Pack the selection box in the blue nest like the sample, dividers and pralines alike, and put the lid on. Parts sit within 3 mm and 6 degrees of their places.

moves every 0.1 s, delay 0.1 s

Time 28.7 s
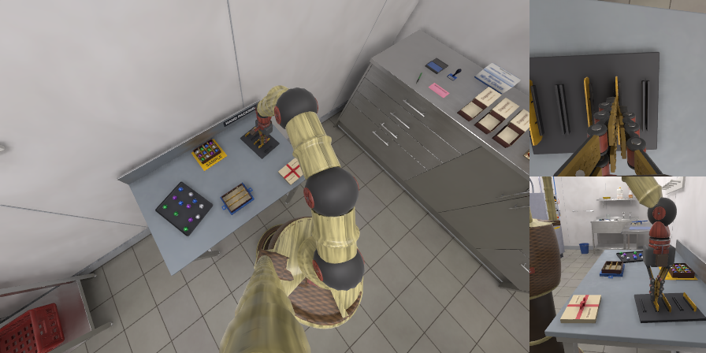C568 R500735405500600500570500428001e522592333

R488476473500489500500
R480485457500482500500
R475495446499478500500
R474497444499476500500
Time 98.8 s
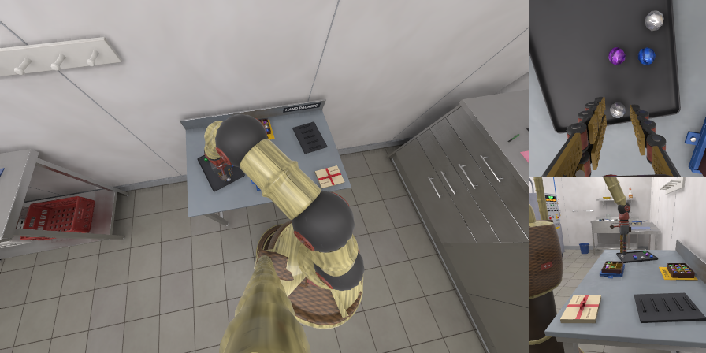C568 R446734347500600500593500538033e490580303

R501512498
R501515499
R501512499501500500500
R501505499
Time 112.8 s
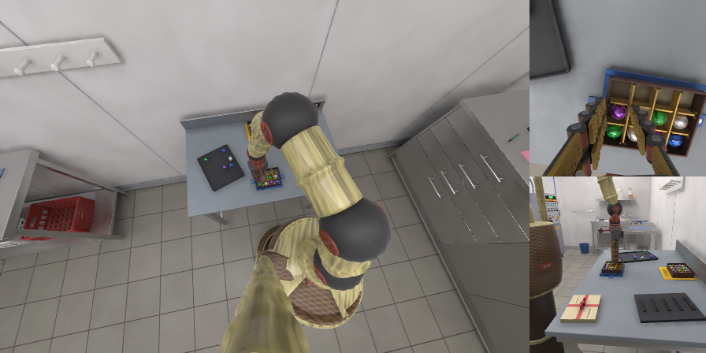C568 R491734347500600500592500538033e513570308

R474491523500502500500
R464495533500503500500
R459498539500503500500
R457499540500503501500
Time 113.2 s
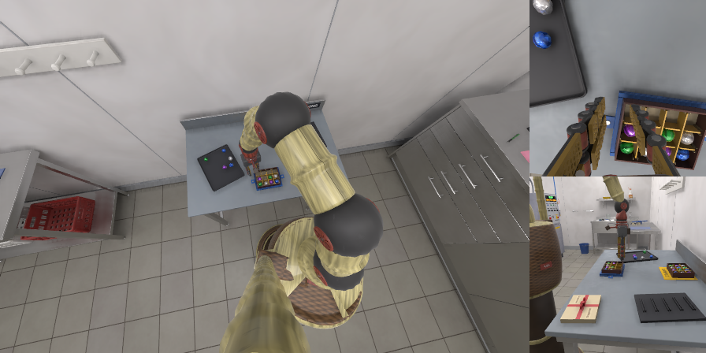C568 R481731357500600500593500536033e509572310

R457498540501503501500
R457498540501504501500
R457498539501504501500
R457498539501503501500
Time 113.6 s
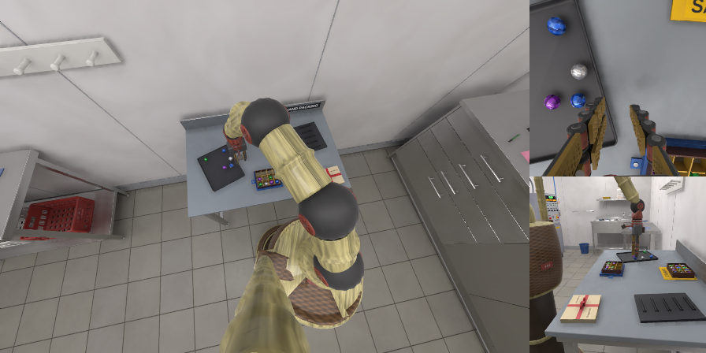C568 R463731374501600499595500531033e501583316

R458498538501503501500
R462499535501503501500
R469500529501502501500
R478502520
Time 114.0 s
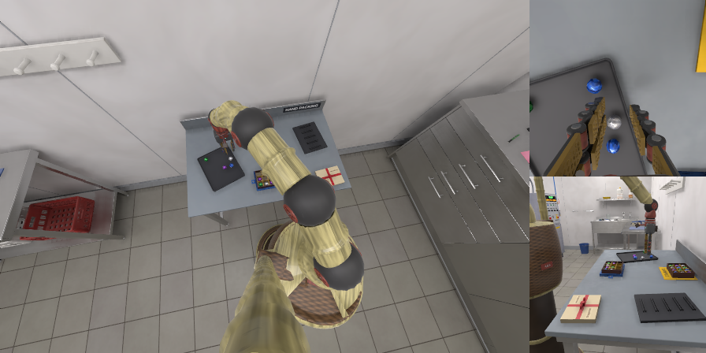C568 R445731390500600499596500526033e493597322

R488505510501501501500
R496505503
R500501500
R501499499
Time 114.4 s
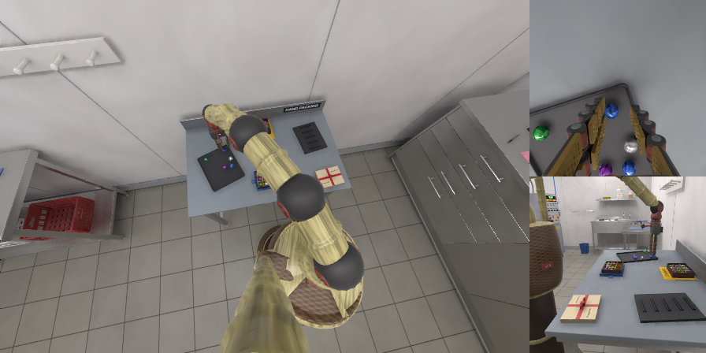C568 R439734396500600499597500525033e490605324

hold
hold
R499498494500504500500
R497497489500509500500
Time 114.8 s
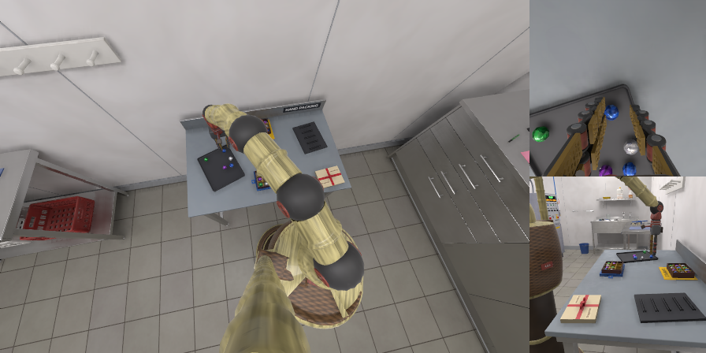C568 R439734396500600500597500524033e490606324

R496497487501510500500
R497497488501508500500
R499497493500505500500
R501498497
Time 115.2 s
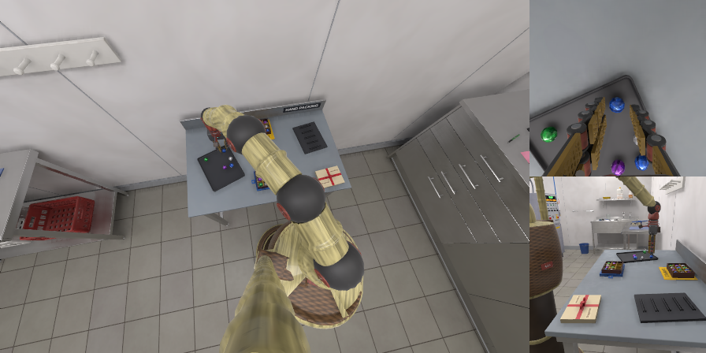C568 R437734392500600500599500513033e489603323

hold
hold
hold
hold
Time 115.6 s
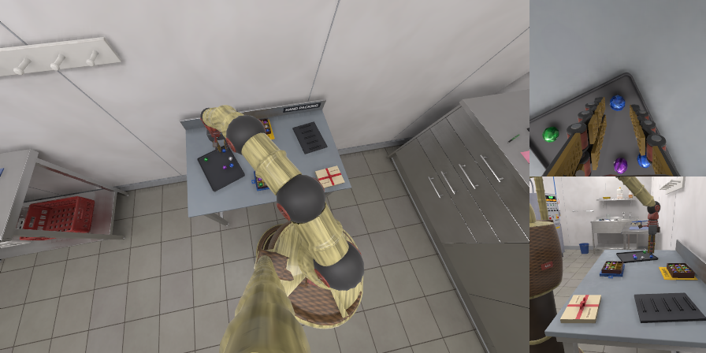C568 R437734392500600500599500511033e489603323

R501497497
R501496497
hold
hold
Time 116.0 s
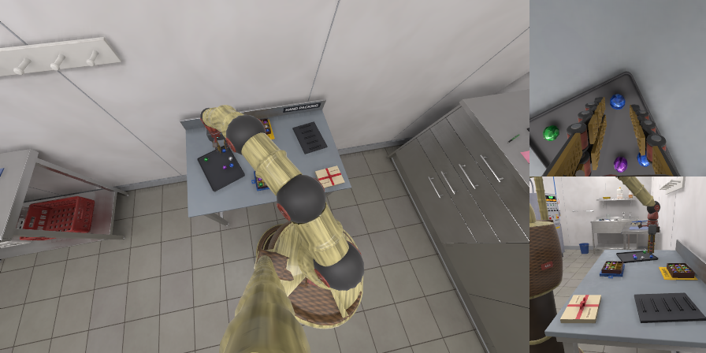C568 R437733392500600500599500511033e489603322

hold
R500506499
R500513499
R501516498
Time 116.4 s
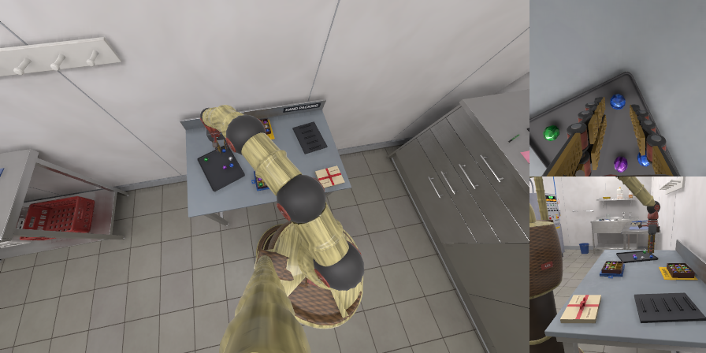C568 R437734392500600500599500511033e489604323

R501510499
R501505499
R501499499
hold
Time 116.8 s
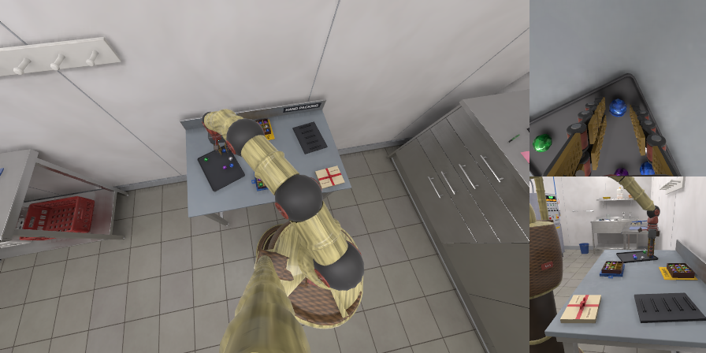C568 R437740391500600500599500511033e488608323

hold
R501498499500499499487
hold
R500498499500500500500
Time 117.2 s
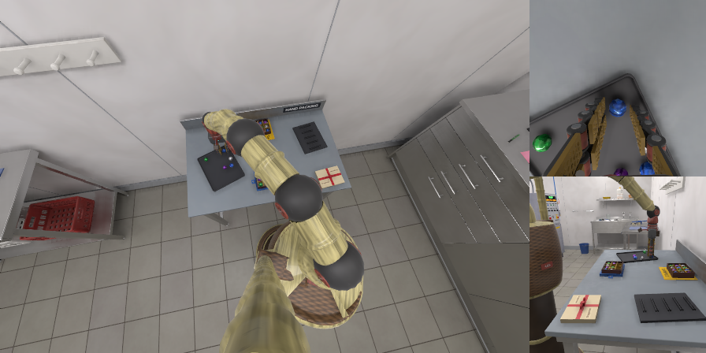C568 R437740392500600500599500511033e488608324

R501498498
hold
hold
R501496498
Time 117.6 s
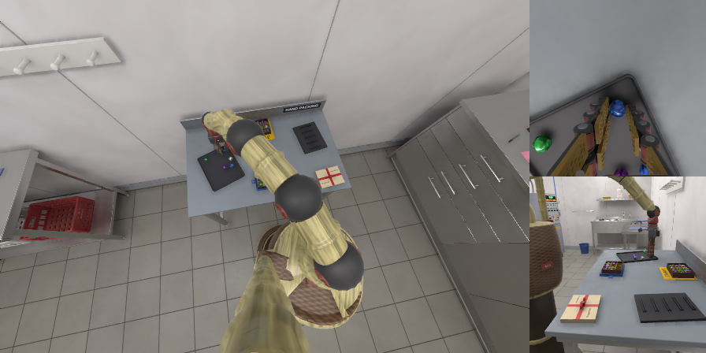C568 R437740392501600500599500511023e488608323

R501490499501500500497
R502482498
R510473492
R521472483
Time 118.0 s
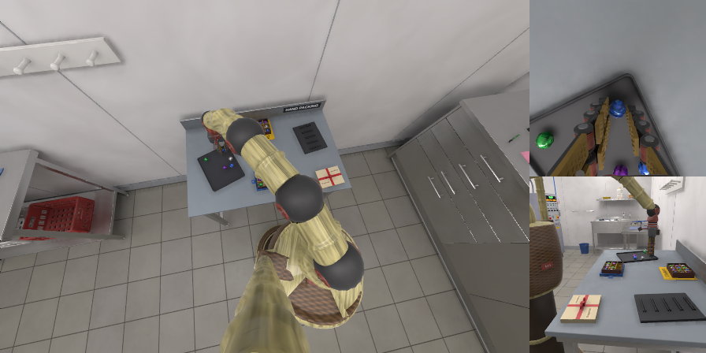C568 R437737392500600500599500511022e489605322

R534479475
R544490467499500500500
R549497464
R548498464
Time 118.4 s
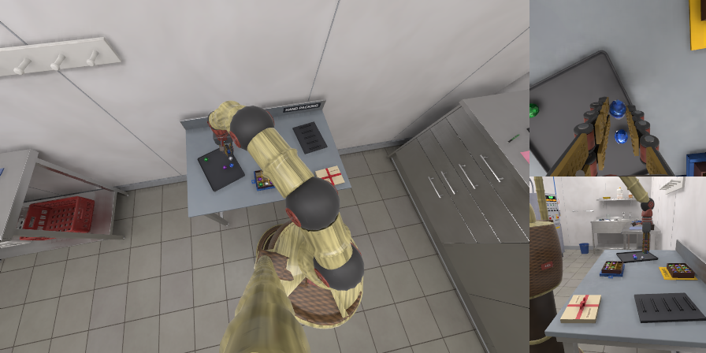C568 R450729382500600501599500511022e495589318

R548498465
R548498464
R548498464
R548498464
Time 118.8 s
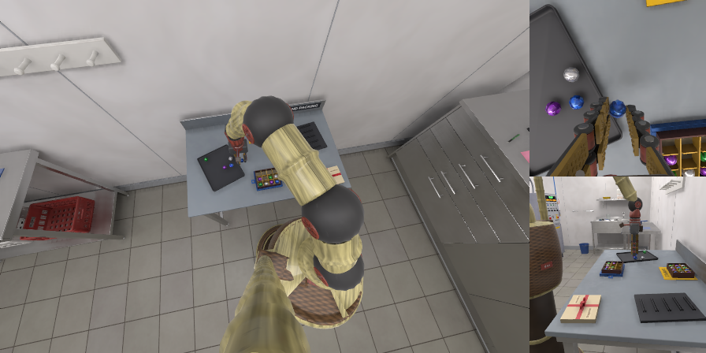C568 R470729368500600500599500511022e505577313

R548498465
R546498465
R541500469
R535503474
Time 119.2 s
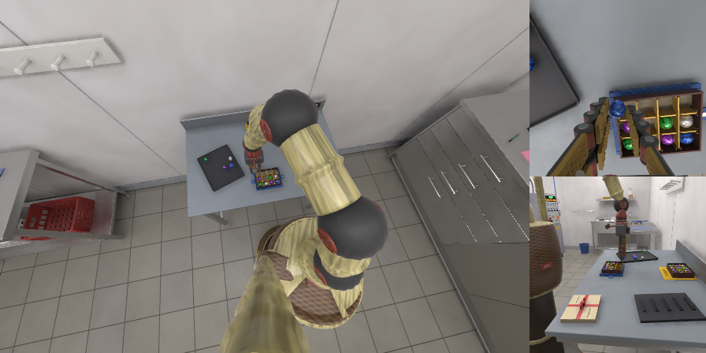C568 R489729353500600500599500511022e514569308

R524507482
R514510488
R506509495
R502507497
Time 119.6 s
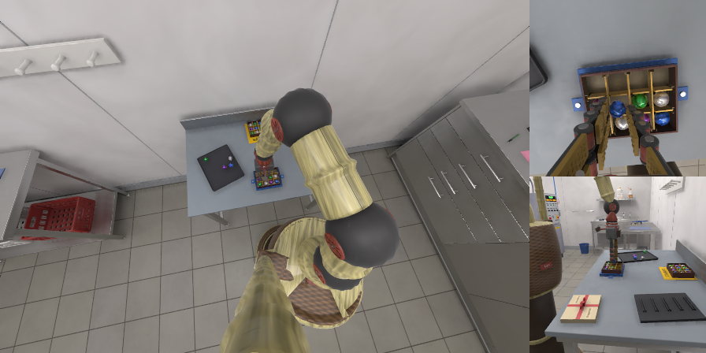C568 R499733346500600500599500511022e518568308

R501503499
hold
hold
hold
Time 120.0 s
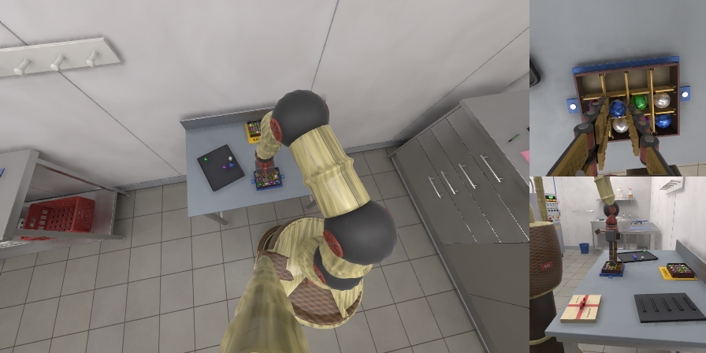C568 R500735345500600500599500511022e518569308

hold
hold
R500499500
R500499500
hold
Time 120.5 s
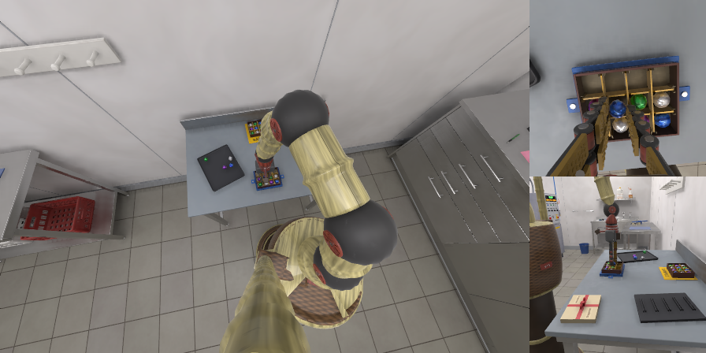C568 R500735345500600500599500511022e518570308

hold
R501498499500500500511
hold
hold
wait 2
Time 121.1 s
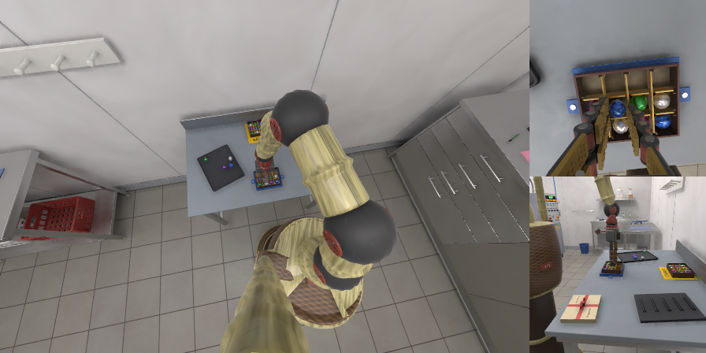C568 R500735345501600500599499511025e518570309

hold
R498495499
R494489501
R482487506500502500500
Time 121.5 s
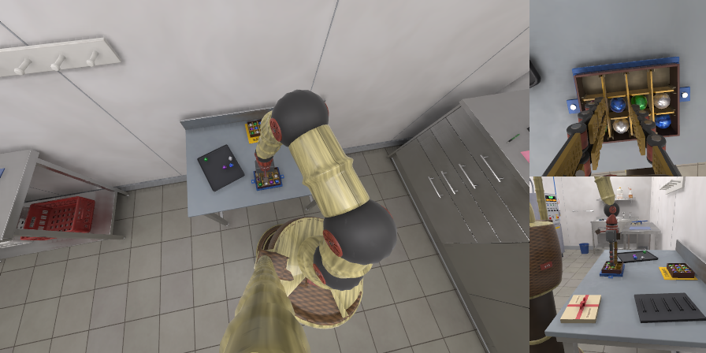C568 R500735345501600500599499511033e518569308

R466490512500504500500
R451494518500505500500
R444497520500505500500
R442499521501506501500
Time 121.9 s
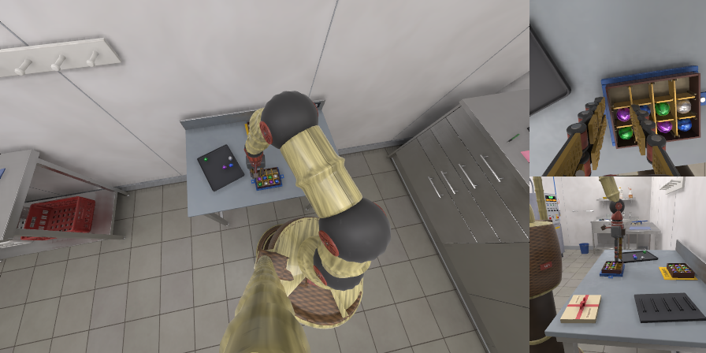C568 R486731351501600500600499507033e511570308

R443499521501506501500
R444498520500506501500
R445497520500506501500
R449499518501505501500
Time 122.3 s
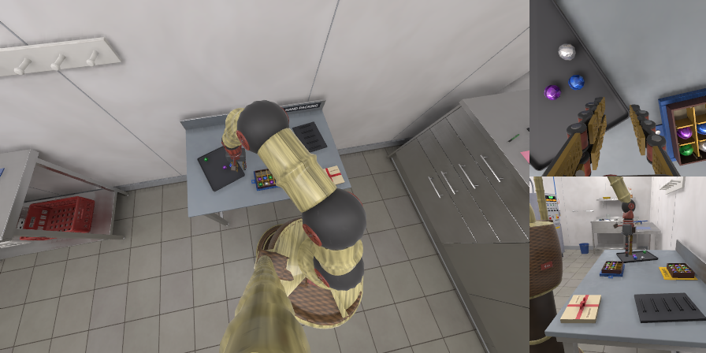C568 R462731360501600499600499498033e499578309

R456500516501504501500
R469502511501503501500
R483505506501502501500
R494505502
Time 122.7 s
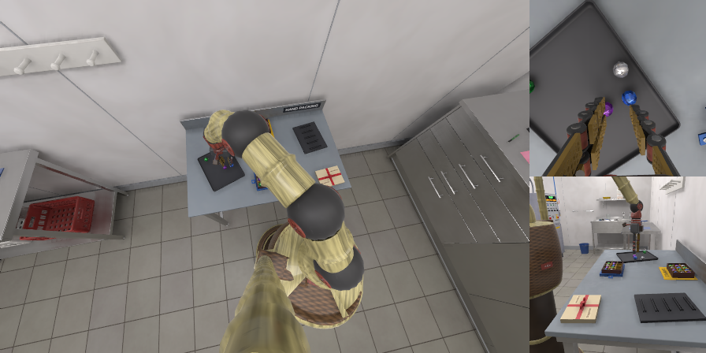C568 R444732367501600500600499492033e491586311

hold
R500498499
R501498498500500501500
hold
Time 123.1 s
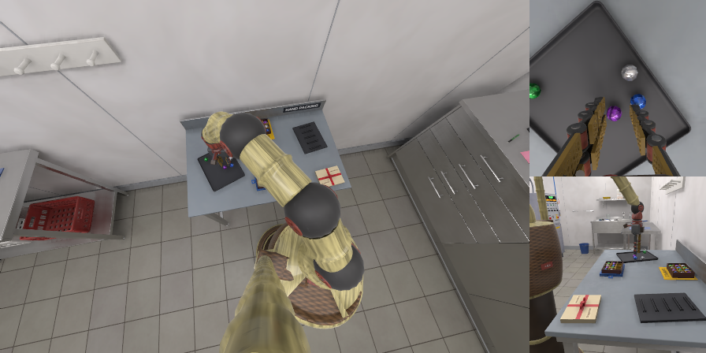C568 R441734368501600500600499491033e489588312

hold
R498498494
R497498489
R496498487
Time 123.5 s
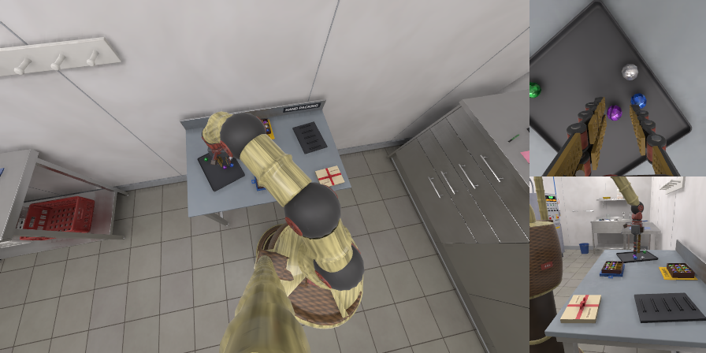C568 R441734367500600500600500491033e489588311

R497498489
R498498494
R500498498
hold
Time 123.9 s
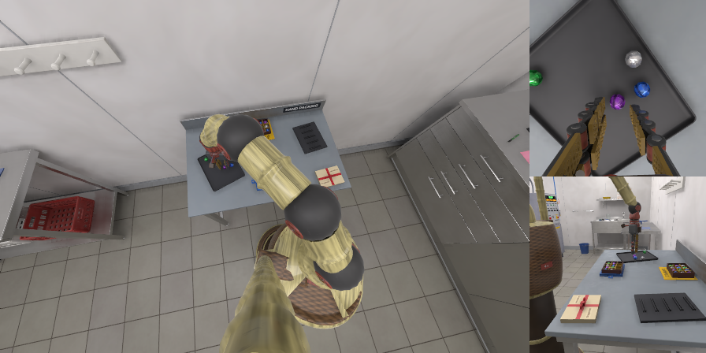C568 R440734363500600500600500491033e488587310

hold
R501505499500503500500
R500512499500505500500
R501515498500505500500
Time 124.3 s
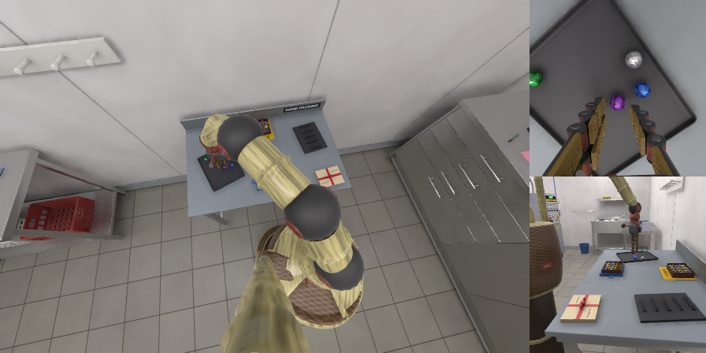C568 R439735363500600500599500489033e488588310

R500511499500504501500
hold
hold
R501497499501500500500
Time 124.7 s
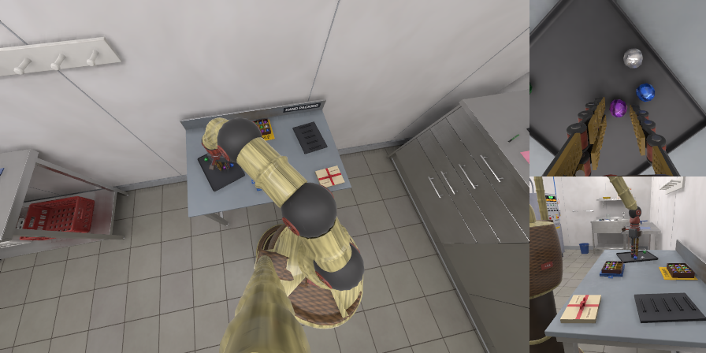C568 R439740363500600499599500484033e487592311

hold
hold
R501498499500500500487
hold
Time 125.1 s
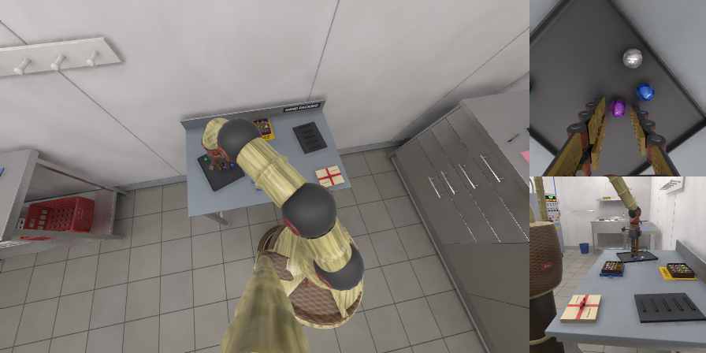C568 R439740363500600500599500484033e487592311

hold
hold
hold
hold
R500497498
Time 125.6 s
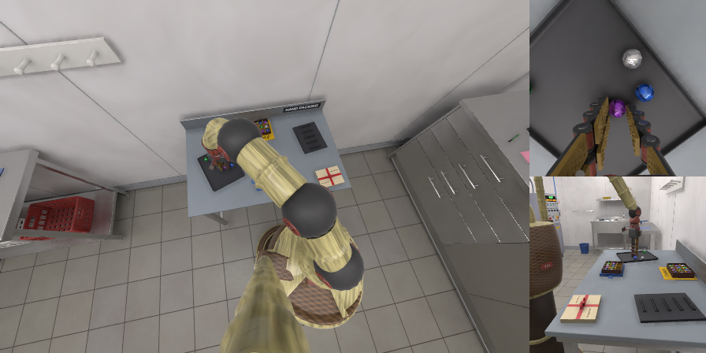C568 R439740363500600500599500484023e487592311

R500489499
R503480499500500500497
R516473498
R532473495
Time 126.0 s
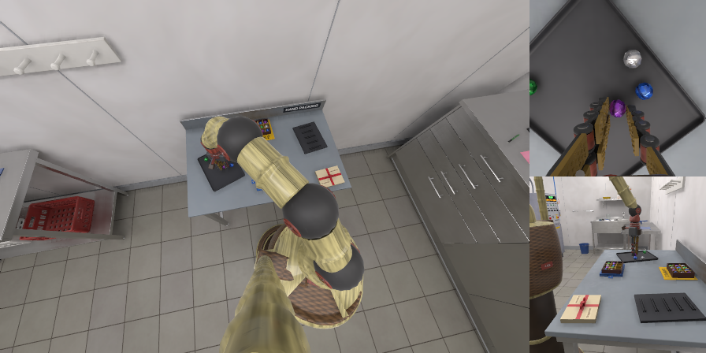C568 R440736363500600500599500484023e488589310

R548481494
R559492493
R563498493
R563498494
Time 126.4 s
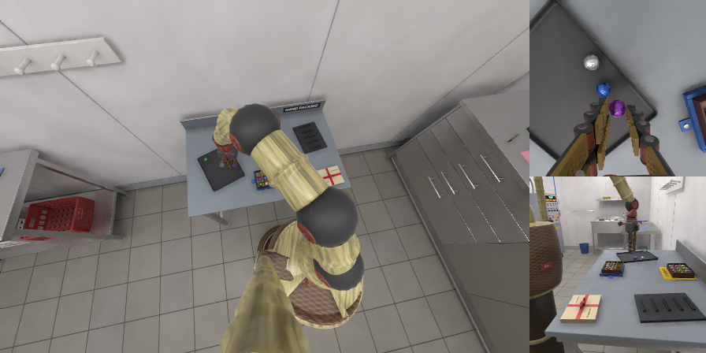C568 R458729362499600500599501484022e498578310

R563498493
R563498493
R563498493
R562499493
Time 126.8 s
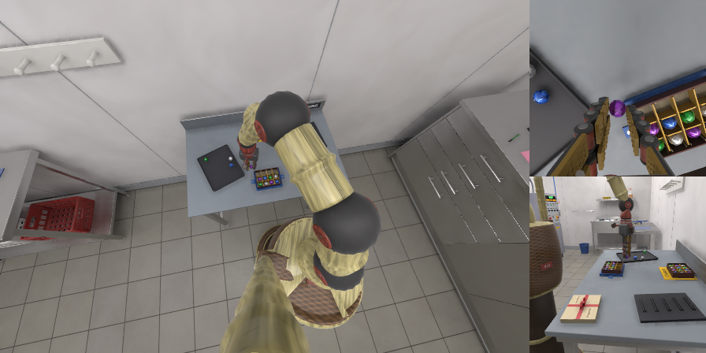C568 R484729359499600500599501484022e512571310

R557499494
R550501494
R537504496
R525507497
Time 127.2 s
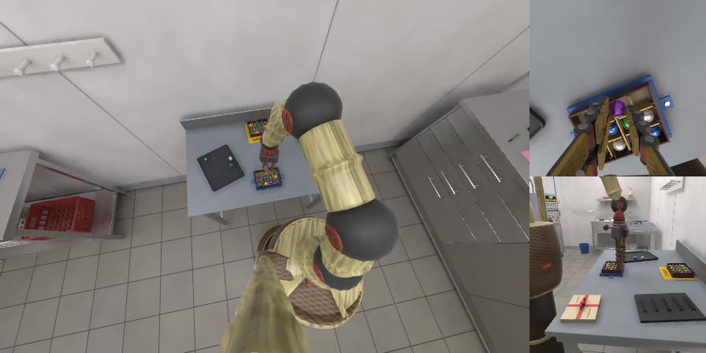C568 R508730357499600500599501484022e524568311

R513509498
R504508498
hold
R500499499
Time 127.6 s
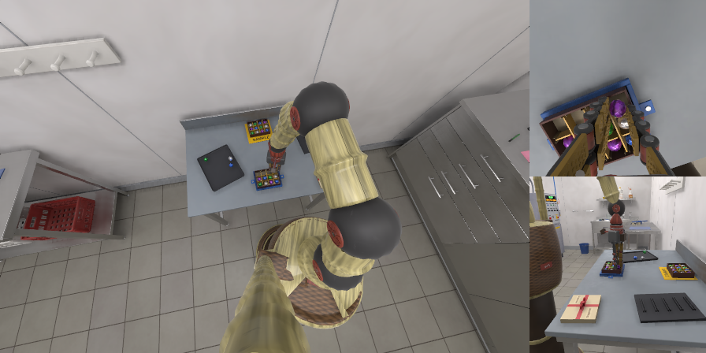C568 R514734356500600500599500484022e527570313

R501498499
hold
hold
R502498500
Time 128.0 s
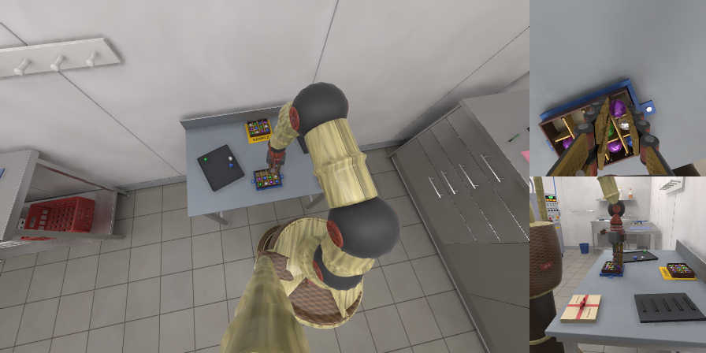C568 R514734356500600500599500484022e527570314

hold
hold
hold
R501499498500500500511
hold
